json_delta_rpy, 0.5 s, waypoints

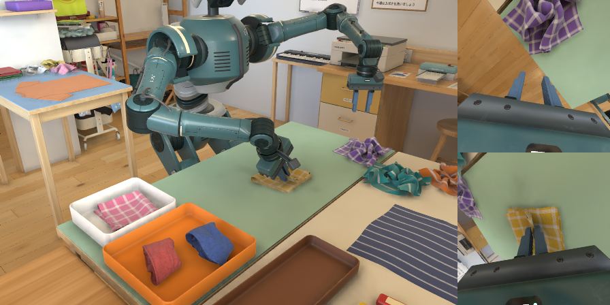R 466 -157 30, -3 57 -82, 3 -82 -57, 6. L 468 295 119, -1 0 -100, -77 -63 1, 35. Base. Camera 1028 -982 565, -62 66 -42, 73 69 -1

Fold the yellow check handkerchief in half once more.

{"right": {"position": {"x": -0.2, "y": -6.3, "z": -2.4}, "grip": 0.12}, "left": {"rotation": {"roll": 0.0, "pitch": 0.0, "yaw": -0.4}}, "base": {"forward": -0.2, "left": 0.0, "turn_left": 0.0}}
